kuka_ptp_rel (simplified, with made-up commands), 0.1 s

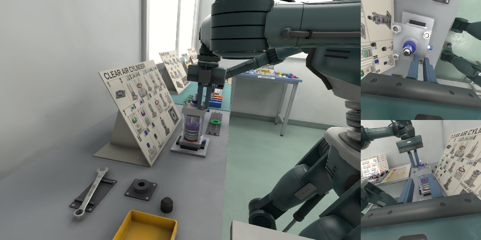R joints 39 70 -66 85 -6 70 -117, 424 -256 967, 12 99 -1, 99 -12 0, 34. L joints 85 9 -90 91 -96 90 -12, 420 -35 950, 1 1 -100, -100 7 -1, 12. Torso joints 416. Base. Camera 376 608 1143, 16 -92 -37, -98 -20 7

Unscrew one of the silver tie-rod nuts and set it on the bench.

L: PTP_REL {A1 -0.31, A2 -0.03, A3 0.37, A4 -0.04, A5 -0.26, A6 0.36, A7 12.47}
L: GRIP(0.1)
